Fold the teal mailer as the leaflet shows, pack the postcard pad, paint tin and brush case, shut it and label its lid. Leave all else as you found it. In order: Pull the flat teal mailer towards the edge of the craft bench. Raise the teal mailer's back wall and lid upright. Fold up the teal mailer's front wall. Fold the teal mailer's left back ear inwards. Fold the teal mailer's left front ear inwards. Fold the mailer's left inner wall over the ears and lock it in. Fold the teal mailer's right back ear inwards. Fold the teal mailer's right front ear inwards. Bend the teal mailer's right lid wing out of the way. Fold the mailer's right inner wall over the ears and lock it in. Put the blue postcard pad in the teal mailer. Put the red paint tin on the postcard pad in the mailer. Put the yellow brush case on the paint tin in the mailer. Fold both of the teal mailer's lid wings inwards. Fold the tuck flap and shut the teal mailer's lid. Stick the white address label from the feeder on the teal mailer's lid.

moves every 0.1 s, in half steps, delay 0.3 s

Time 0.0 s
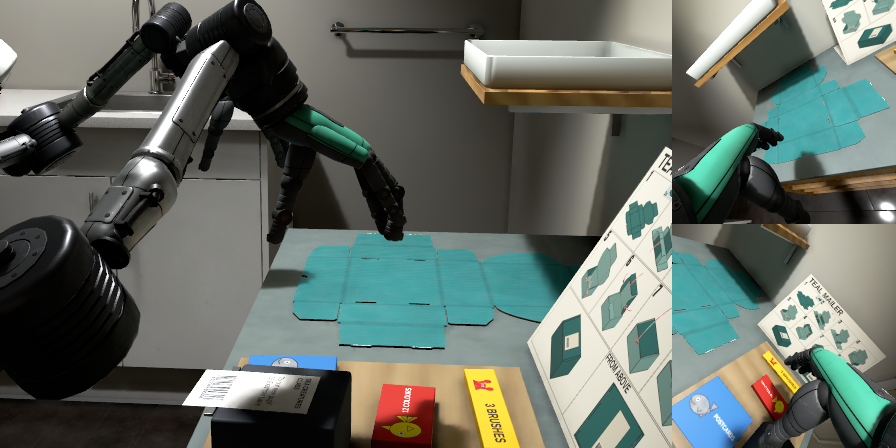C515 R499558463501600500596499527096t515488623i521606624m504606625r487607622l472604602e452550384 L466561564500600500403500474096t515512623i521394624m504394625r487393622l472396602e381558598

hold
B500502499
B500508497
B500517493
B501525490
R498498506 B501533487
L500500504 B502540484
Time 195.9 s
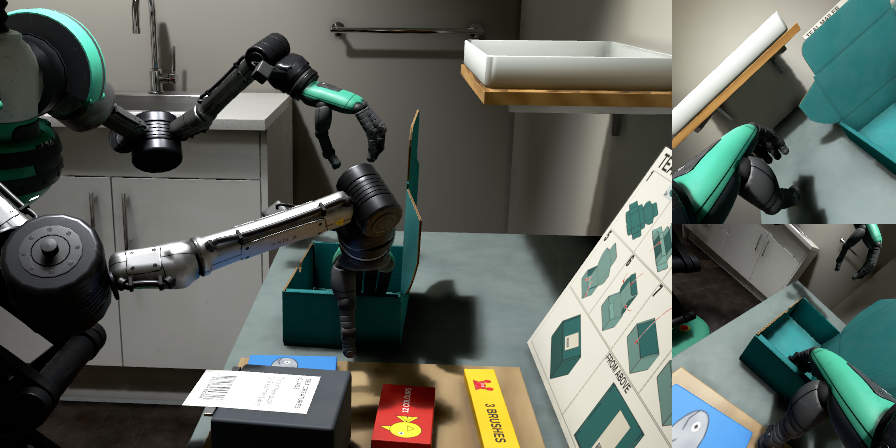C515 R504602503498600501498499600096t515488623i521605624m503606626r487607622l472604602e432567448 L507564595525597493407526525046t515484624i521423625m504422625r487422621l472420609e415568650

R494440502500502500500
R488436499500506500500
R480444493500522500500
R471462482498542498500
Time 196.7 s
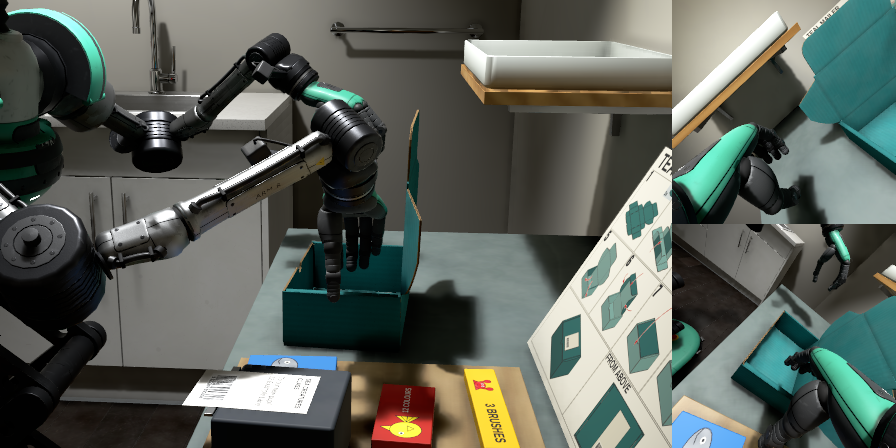C515 R499583501500600500520500598096t515488623i521605624m503606626r487607622l472604602e426564439 L507564595525597493407525525046t515484624i521423625m504422625r487422621l472420609e415568650

R477502455500560500500
R479502447500560502500
R481504445500560502500
R481506447500560500500
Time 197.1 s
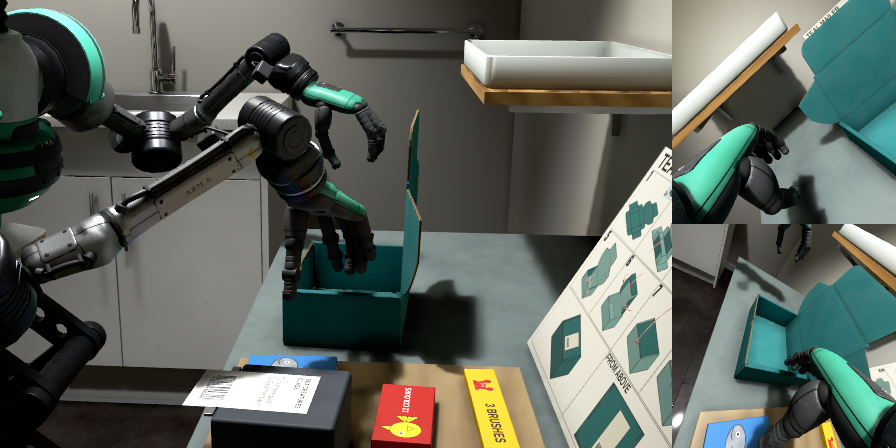C515 R493582493501600500561500579096t515488623i521605624m503606626r487607622l472604602e413563428 L507564595525597493407526525046t515484624i521423625m504422625r487422621l472420609e415568650

R483512449500560500500
R487518453500560502500
R490530457500562502500
R492544461500562500500
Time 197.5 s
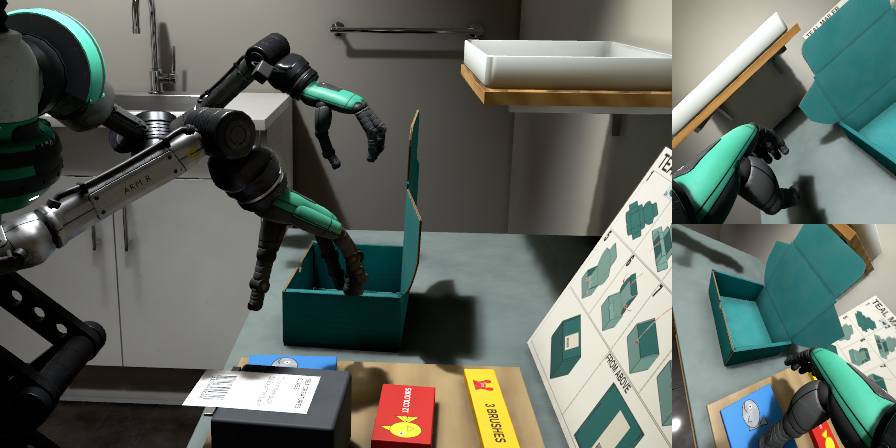C515 R489583481501600500589499545096t515488623i521605624m503606626r487607622l472604602e402559420 L507564595525597493407526525046t515484624i521423625m504422625r487422621l472420609e415568650

R494542472500546500500
R497522486500522500500
hold
hold
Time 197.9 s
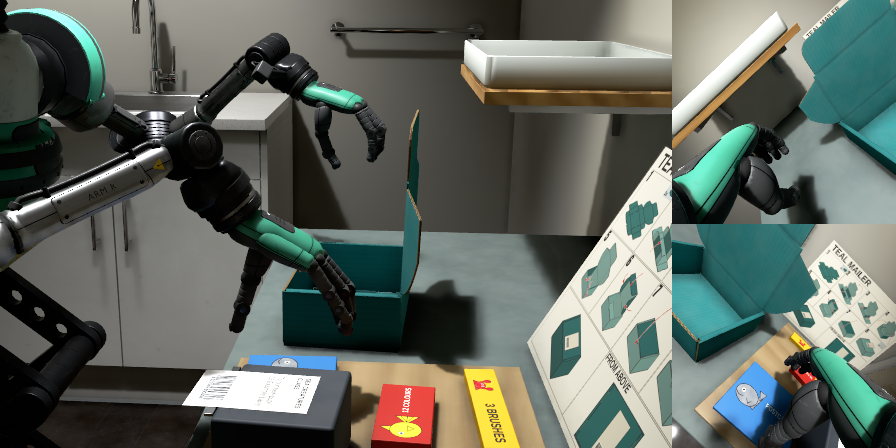C515 R487589473500600500600500506096t515488623i521605624m503606626r487607622l472604602e397559419 L507564595525597493407526525046t515484624i521423625m504422625r487422621l472420609e415568650

hold
hold
R498498500
R496498502
hold
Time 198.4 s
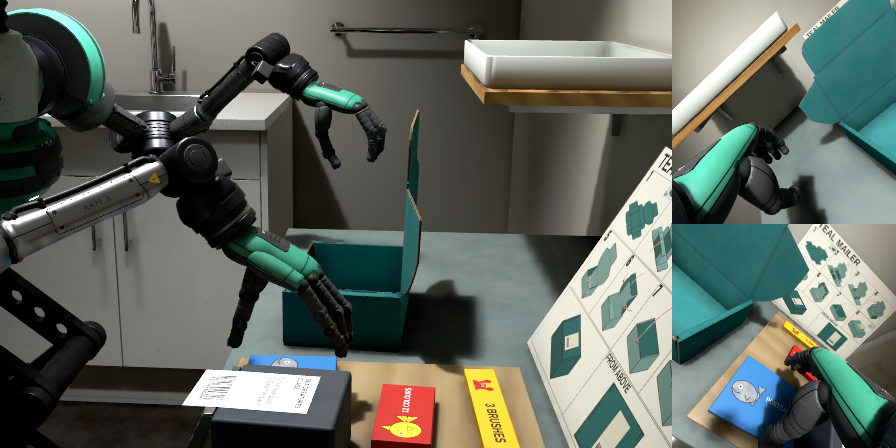C515 R487592472500600500600500497096t515488623i521605624m503606626r487607622l472604602e396560419 L507564595525597493407526525046t515484624i521423625m504422625r487422621l472420609e415568650

R498498500
hold
hold
hold
hold
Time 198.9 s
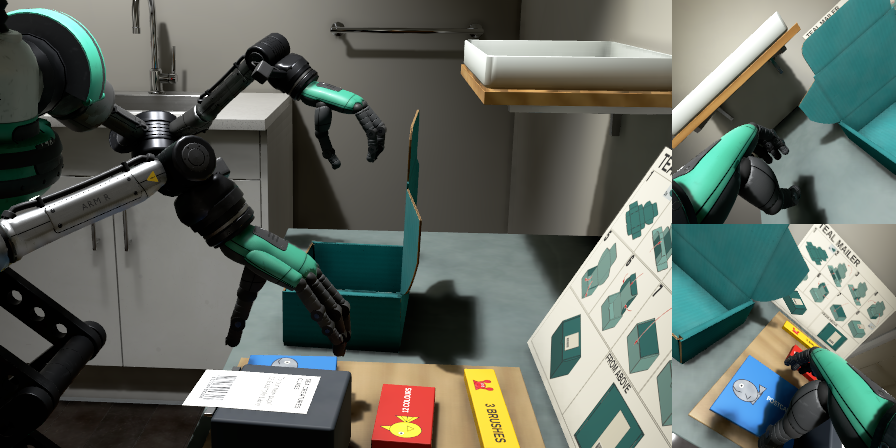C515 R486592472500600500600500497096t515488623i521606624m503606626r487607622l472604602e396559419 L507564595525597493407526525046t515484624i521423625m504422625r487422621l472420609e415568650

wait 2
Ri500501500
Rt500496499i500505498m501502499r500501500
Rt500488494i500513493m501509494r500506497l499503498
Rt500482489i500518489m500516490r500514492l499509494
Rt500481486i500520484m500516488r500516489l499513490
Rt499487489m500515488r500517487l498518483
Rt500493494i501508491m500510492r500510491
Rt498497497r500507494
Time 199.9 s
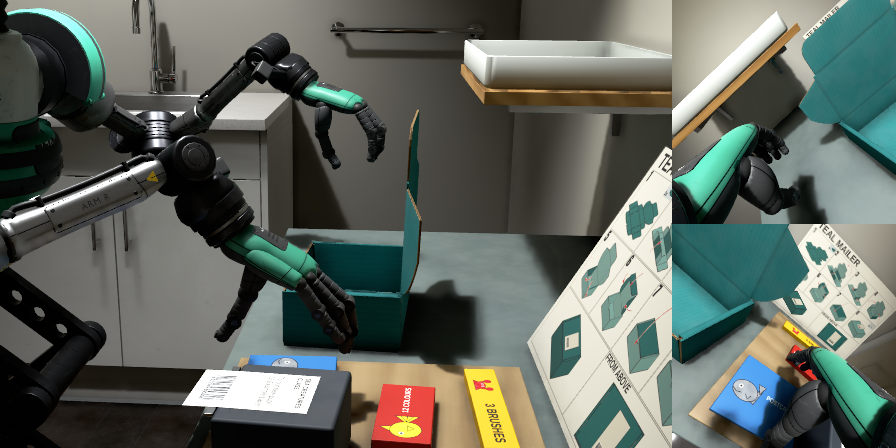C515 R486592472500600500600500497096t515474615i520618619m504618618r487616617l472609599e396559419 L507564595525597493407526525046t515484624i521423625m504422625r487422621l472420609e415568650

Rt499499499
R500504500t501503502i500496503m500497503r500496503l501496505
R498518502t502509507i500490508m500491508r500490508l501495506
R498534506500502500500t501512509i500487510m500488510r500488510l501495505e498504502
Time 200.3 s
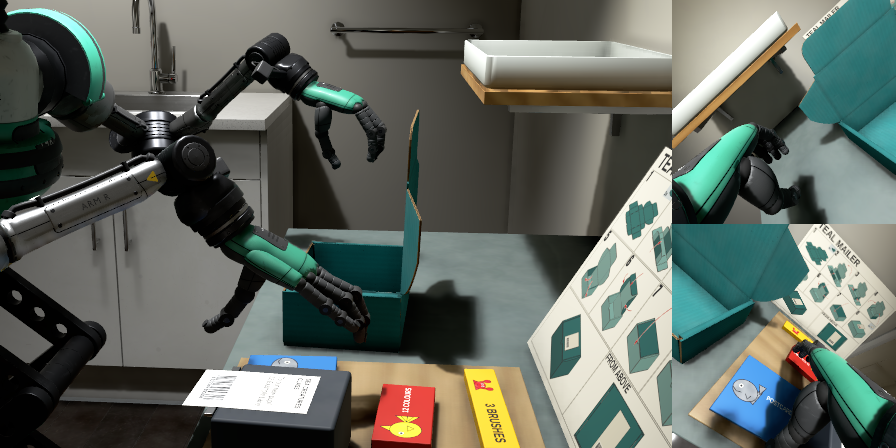C515 R486592472500600500600500497096t514464607i521630607m504630609r487630605l470622587e396559419 L507564595525597493407526525046t515484624i521423625m504422625r487422621l472420609e415568650

R498542506t500510508i500495505m500495504r500496504l500499501
R498540502t500505503i500497501m500498500r500496503l500498502
R498532500t500495497i500498502m500497502l500498502
R500522500t500497498i500497502
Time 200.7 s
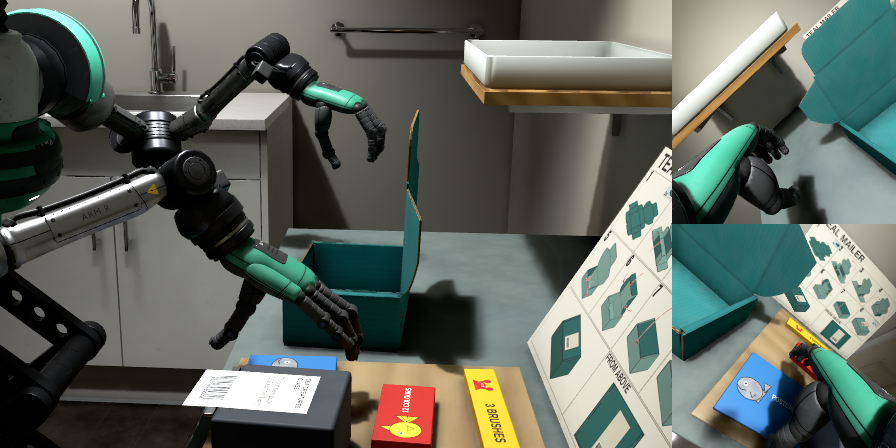C515 R486597473500600500600500496096t515473614i521619616m504621617r487620614l472617593e396560419 L507564595525597493407526525046t515484624i521423625m504422625r487422621l472420609e415568650

R498522500t500501500
R500520500t500503502
R500510500t500504503i500498501m500499500
Rt501511505i500493503m500496501
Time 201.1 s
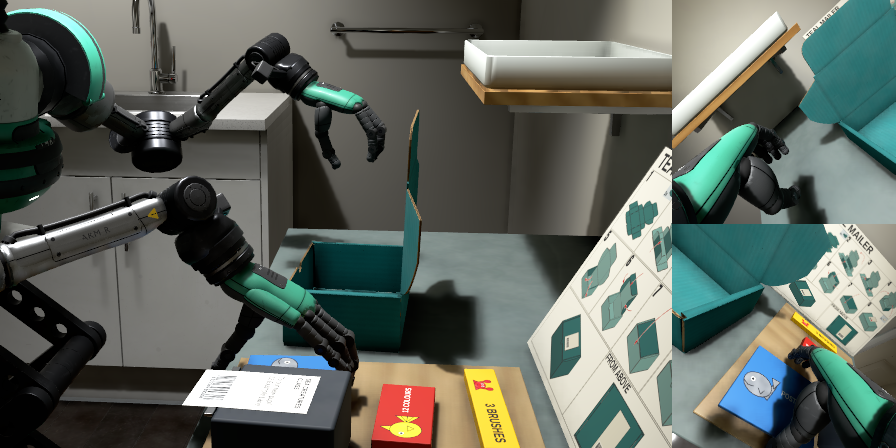C515 R486603473500600500600500496096t515473614i521617618m504618619r487618615l472615595e395561419 L507564595525597493407526525046t515484624i521423625m504422625r487422621l472420609e415568650

Rt500501501i500500499m500500499
Ri500502499m500501500
Rt500498499i500500501m500498502r500496502l500497503
R500500500t500506504i500492506m500491506r500491506l500492506
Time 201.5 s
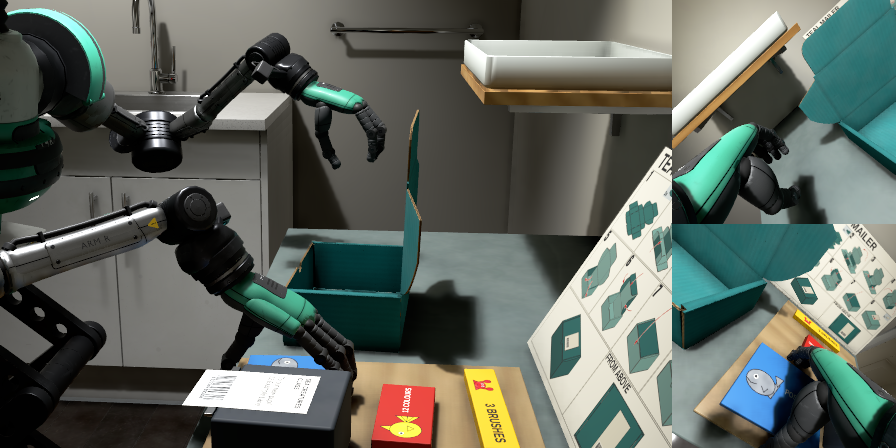C515 R486605473500600500600500496096t515481619i521612620m504615620r487618615l472615595e394562420 L507564595525597493407526525046t515484624i521423625m504422625r487422621l472420609e415568650

Rt500511506i500488507m500488506r500488506l500489508
Rt500511505i500487505m500488504r500488504l500490506
Ri500499500m500489501l500495503
Rt500501500m500495500r500495500
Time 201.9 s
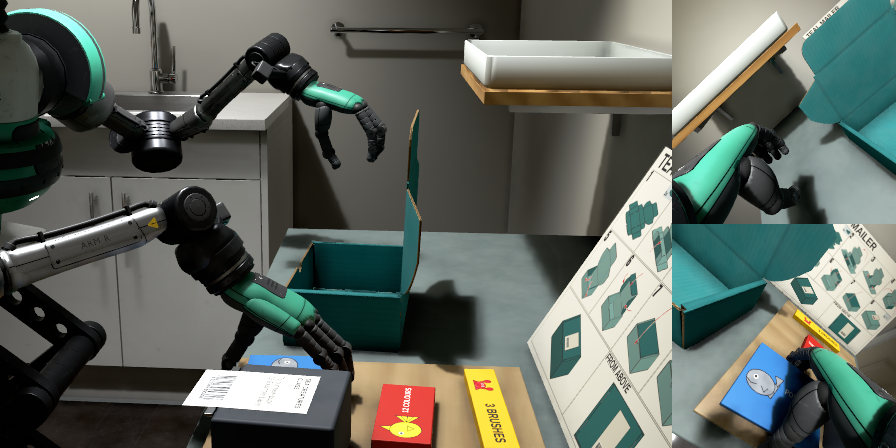C515 R486605473501600500600499496096t515484621i521609623m504610624r487610620l472607600e394562420 L507564595525597493407526525046t515484624i521423625m504422625r487422621l472420609e415568650

Rt500503501i499500500m500500501r500499500l500499501
Rt500513504i500492503m500497501r500498501l500496502
Rt500524505i500487503m500494501r500496501
Rt500531506i500485504m500491501
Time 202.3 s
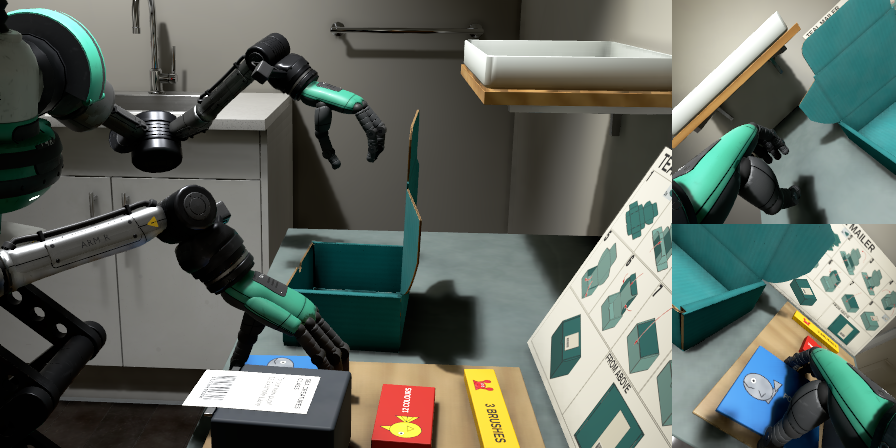C515 R486605473501600500600499496096t515485622i521606624m504604625r487603621l472603603e394562420 L507564595525597493407526525046t515484624i521423625m504422625r487422621l472420609e415568650

Rt500530505
Rm500493501
hold
hold
R498482500
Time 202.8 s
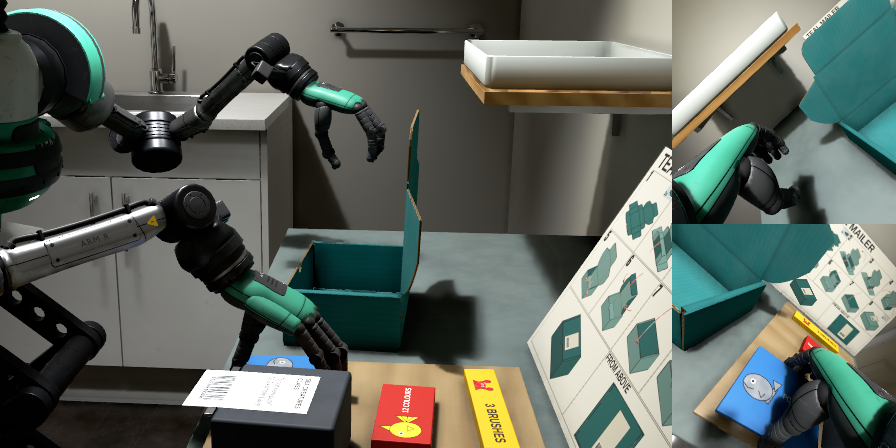C515 R486605473501600500600499496096t515487623i521603625m504603625r487603621l472598605e394562420 L507564595525597493407526525046t515484624i521423625m504422625r487422621l472420609e415568650

R500458500
R504428502
R505412510500502500500
R514422533500506500500
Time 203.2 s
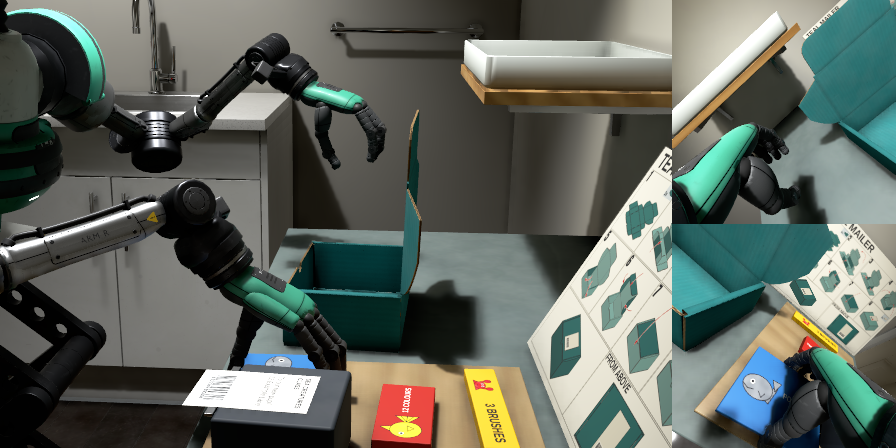C515 R486602473500600500600500496096t515487623i521604625m504603626r487603621l472598605e394562419 L507564595525597493407525525046t515484624i521423625m504422625r487422621l472420609e415568650

R523444555500508500500
R528470578500506500500
R527486590500506500500
R527494596500506500500
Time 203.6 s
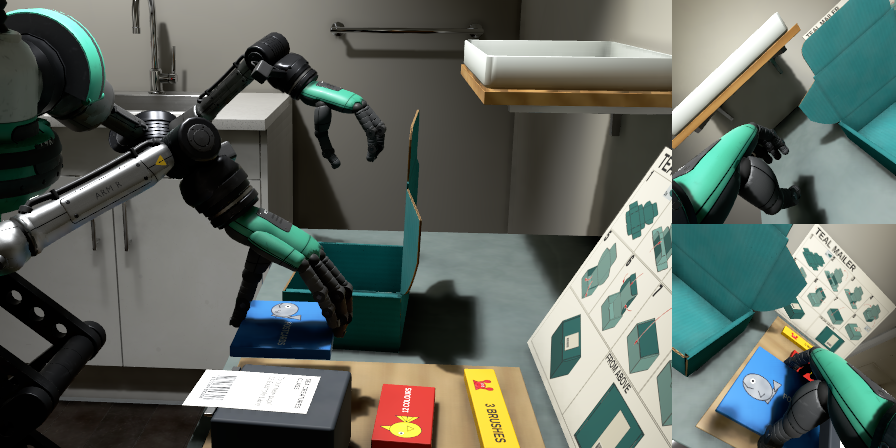C515 R488587477501600501600499493096t515487623i521604625m504603626r487603621l472598605e401561421 L507564595525597493407526525046t515484624i521423625m504422625r487422621l472420609e415568650

R524496598
R524498598500504500500
R524498598500504500500r501495501e562504576
R524498598e556498575
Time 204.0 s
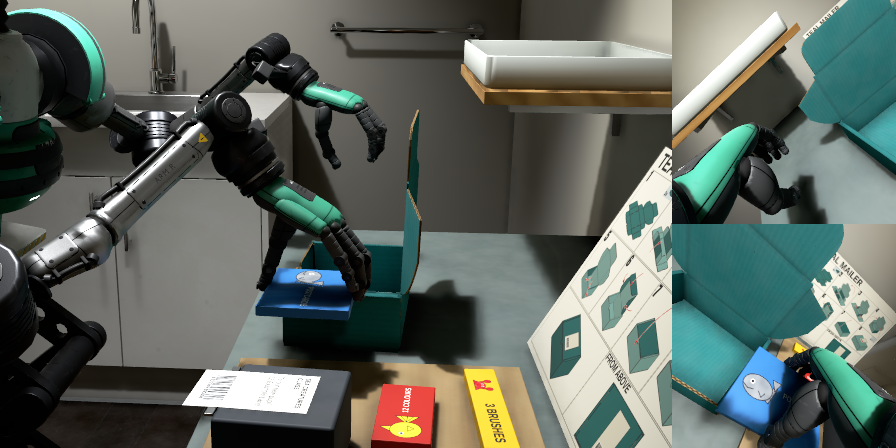C515 R494584496500600501599500488096t515487623i521604625m504603626r487603621l472598605e418569435 L507564595525597494407525525046t515484624i521423625m504422625r487422621l472420609e415568650

R525498594500502498500e550496575
R523500583
R524502571
R522504561
